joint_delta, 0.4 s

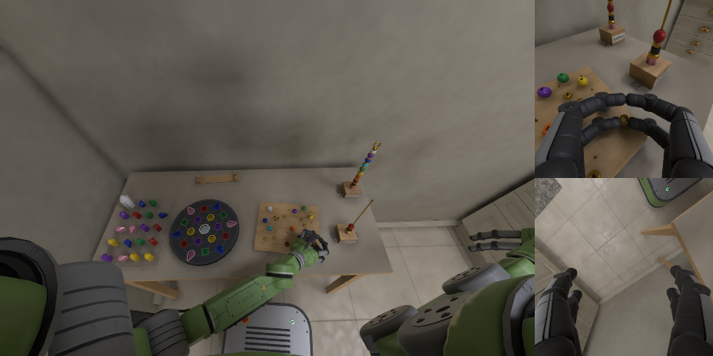R joints 63 5 78 25 127 139 4, 300 -634 219, 0 0 -100, 51 86 0, 126, tips 18 -74 147, 18 74 147, -18 74 147, -18 -74 147. L joints -56 -39 55 60 -24 -25 132, 385 -168 39, 62 -58 -53, -68 -73 0, 0, tips 18 8 130, 18 -5 130, -18 -12 131, -18 13 131. Torso joints 775. Base. Camera 105 2 812, 58 4 -81, 6 -100 0

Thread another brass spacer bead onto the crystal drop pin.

R500501499500500500500500 L504429625555644394391500t500499499i500502499m500504498r500497498 B500500500
